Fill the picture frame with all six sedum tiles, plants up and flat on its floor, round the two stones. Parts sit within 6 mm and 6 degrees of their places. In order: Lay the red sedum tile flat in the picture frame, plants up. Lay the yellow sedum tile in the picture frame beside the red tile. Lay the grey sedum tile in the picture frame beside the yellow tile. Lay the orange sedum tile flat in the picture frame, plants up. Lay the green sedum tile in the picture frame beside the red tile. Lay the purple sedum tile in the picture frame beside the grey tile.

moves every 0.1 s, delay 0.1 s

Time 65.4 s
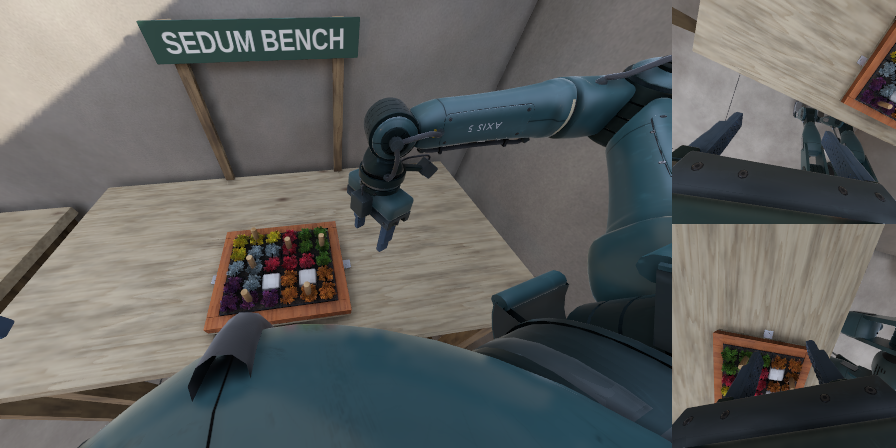C547 R520589326500600500556500417060e595527326 L394570267500600500593500536110e374534198 E480548

hold
hold
hold
hold
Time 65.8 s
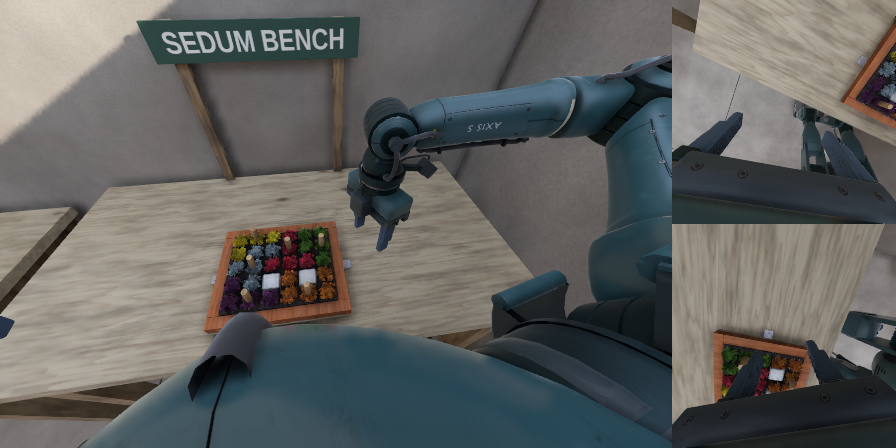C547 R520589326500600500556500417060e595527326 L394570267500600500593500536110e374534198 E480548

hold
hold
hold
hold
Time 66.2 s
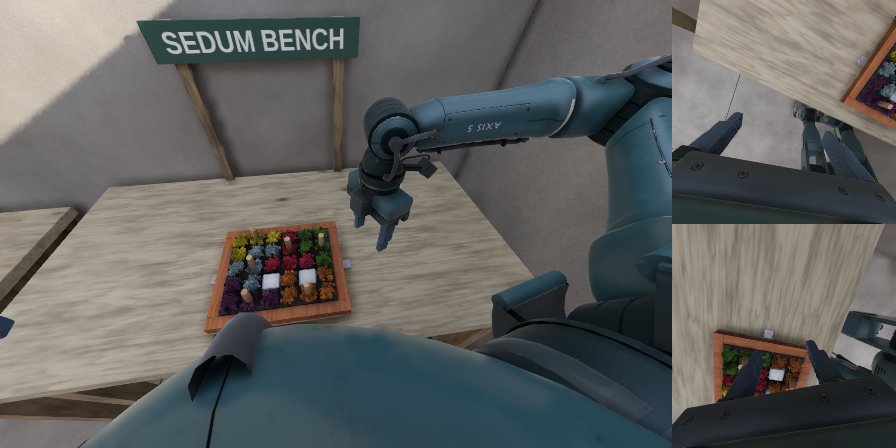C547 R520589326500600500556500417060e595527326 L394570267500600500593500536110e374534198 E480548

done
